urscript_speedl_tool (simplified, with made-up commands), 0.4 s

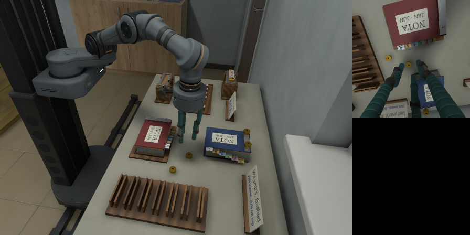R 44 558 607, -1 100 1, -36 -2 93, 41. Base. Camera 655, 1 62 78, 100 -2 0

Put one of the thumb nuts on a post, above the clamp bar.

speedl(in_tool([-0.010, -0.037, 0.110, -0.02, -0.01, -0.81]), a=5)
rq_move(173)
set_base([0.000, 0.000, 0.000])
